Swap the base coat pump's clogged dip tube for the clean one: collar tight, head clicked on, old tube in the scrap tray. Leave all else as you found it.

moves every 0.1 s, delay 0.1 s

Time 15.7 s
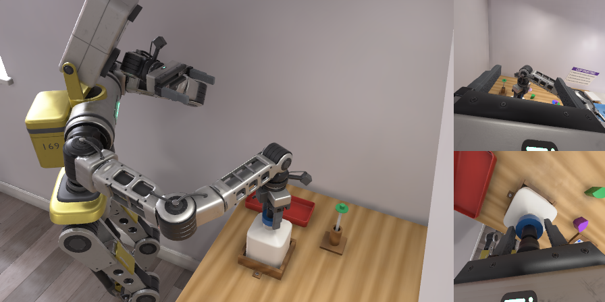C538 R531715450500600500540500408059e474667407 L485630480586507450450497413110e472672551

R499500500500543500500
R500499499500551500500
R500499500500554500500
R500500500499555500500
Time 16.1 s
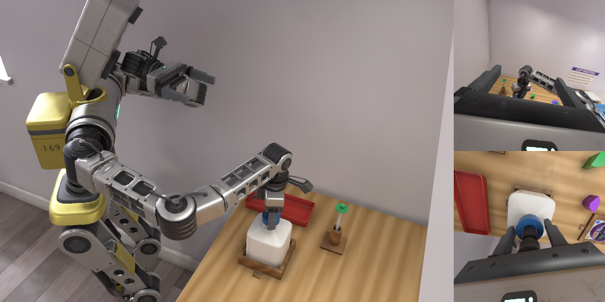C538 R531715450500600501486500401059e474666406 L485630480586507450450497413110e472672550

R500500500500555500500
R500500500500554500500
R500501500500548500500
R500501500500538500500
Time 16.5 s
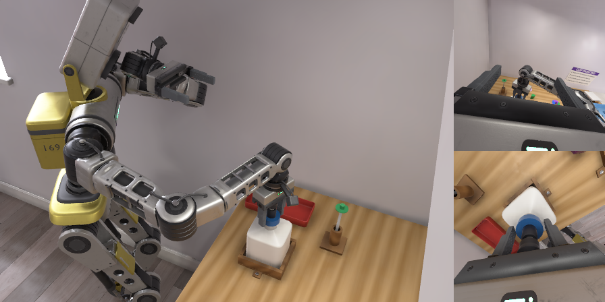C538 R531715450500600500413500451059e474668407 L485630480586507450450497413110e472672550

R500500500500522500500
R500499500500508500500
hold
hold
